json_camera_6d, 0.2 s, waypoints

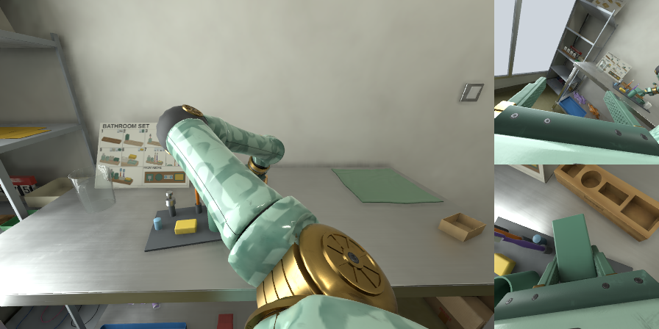R -19 80 737, -40 60 69, 70 -28 65, 52. L -363 382 -261, -54 -21 81, 79 -46 41, 110. Base. Head -75 23. Camera 445, 0 -92 -38
{"right": {"position": [-0.019, 0.080, 0.737], "rotation": [-0.584, -0.749, 0.312, 0.704, -0.277, 0.654], "gripper": 0.052}, "left": {"position": [-0.363, 0.382, -0.261], "rotation": [-0.285, -0.864, -0.415, 0.792, -0.456, 0.406], "gripper": 0.110}, "base": [0.000, 0.000, 0.000], "head": [-1.304, 0.395]}

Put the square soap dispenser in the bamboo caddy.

{"right": {"position": [-0.019, 0.080, 0.737], "rotation": [-0.585, -0.749, 0.310, 0.703, -0.277, 0.655], "gripper": 0.041}, "left": {"position": [-0.364, 0.381, -0.261], "rotation": [-0.284, -0.863, -0.417, 0.792, -0.456, 0.405], "gripper": 0.110}, "base": [0.010, -0.007, 0.000], "head": [-1.303, 0.395]}
